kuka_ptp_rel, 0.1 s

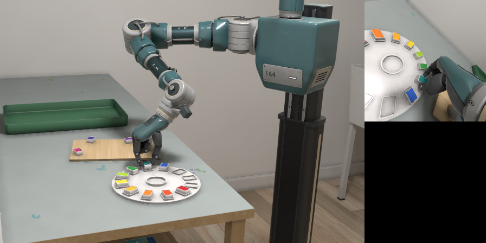R joints 88 58 -117 127 34 -80 113, 460 -211 31, 0 0 -100, 87 -50 0, 9, tips 15 29 125, 15 62 125, 7 44 68, -10 41 61, -21 40 55. Torso joints 690. Base. Camera 1490 767 601, -74 -61 -30, -64 77 3

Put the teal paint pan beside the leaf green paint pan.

PTP_REL {A1 -0.27, A2 -0.08, A3 -0.06, A4 -0.13, A5 -0.27, A6 0.09, A7 0.16}
GRIP(0.0)
SET_index({index_x -0.4, index_y 1.1, index_z -0.6})
